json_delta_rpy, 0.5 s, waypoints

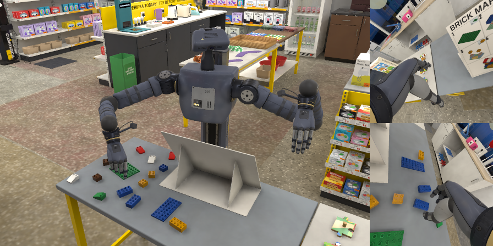R 604 -206 102, -1 0 -100, 72 70 -1, 29, tips 15 17 125, 15 77 125, 6 43 75, -10 40 66, -21 39 60. L 382 477 260, 0 0 -100, -100 0 0, 96, tips 15 12 123, 21 -106 124, 4 -106 125, -13 -107 122, -28 -104 102. Base. Camera 1548 465 907, -83 -33 -45, -36 93 -2

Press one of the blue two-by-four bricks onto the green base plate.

{"right": {"position": {"x": 19.6, "y": 6.7, "z": -56.8}, "rotation": {"roll": 0.1, "pitch": -0.5, "yaw": 10.7}, "grip": 0.31, "thumb": {"thumb_x": -0.1, "thumb_y": -1.0, "thumb_z": 0.1}, "index": {"index_x": 0.0, "index_y": 1.2, "index_z": 0.1}, "middle": {"middle_x": 0.0, "middle_y": 0.0, "middle_z": 0.3}, "ring": {"ring_x": 0.1, "ring_y": 0.1, "ring_z": 0.2}, "little": {"little_x": 0.2, "little_y": -0.1, "little_z": 0.2}}, "left": {"position": {"x": -0.4, "y": 0.0, "z": 0.0}}}
